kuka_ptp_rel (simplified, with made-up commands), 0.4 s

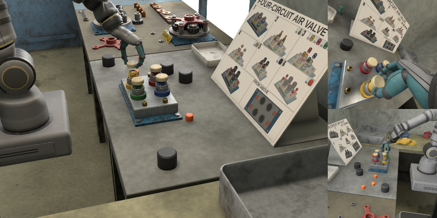R joints -5 -13 17 130 -38 54 89, 390 42 118, 1 1 -100, 70 -72 0, 30, tips 13 16 104, 20 59 106, 5 59 105. Torso joints 509. Base. Camera 201 -1030 562, 22 84 -49, 96 -27 -2

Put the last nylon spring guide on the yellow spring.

PTP_REL {A1 0.23, A2 0.21, A3 0.15, A4 0.27, A5 -0.30, A6 0.43, A7 1.20}
GRIP(15.2)
